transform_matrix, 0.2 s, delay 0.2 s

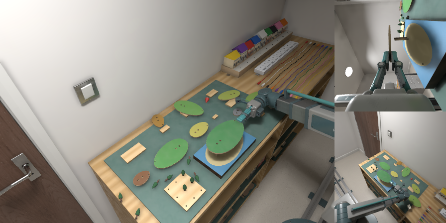R 567 31 953, 1 100 -2, 0 -2 -100, 5. Base. Camera 247 736 1696, 56 -47 -68, -69 -72 -7
matrix: 1.000 -0.002 0.009 0.567 -0.009 -0.023 1.000 0.031 -0.002 -1.000 -0.023 0.953; gripper: 0.005
base: 0.000 0.000 0.000

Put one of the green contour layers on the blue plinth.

matrix: 1.000 -0.003 0.005 0.565 -0.005 -0.024 1.000 0.028 -0.003 -1.000 -0.024 0.948; gripper: 0.000
